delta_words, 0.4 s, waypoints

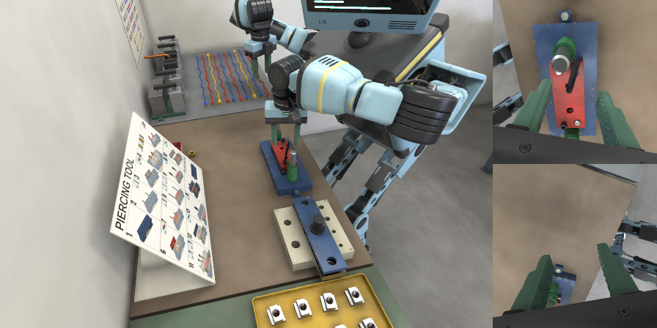R 25 466 1032, 0 100 -1, 75 0 66, 50. L 78 522 686, 1 100 0, -100 1 9, 50. Camera 681, -5 66 75, 100 7 0

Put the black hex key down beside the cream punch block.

R right 0 L right 0 tipaway 0 close 47
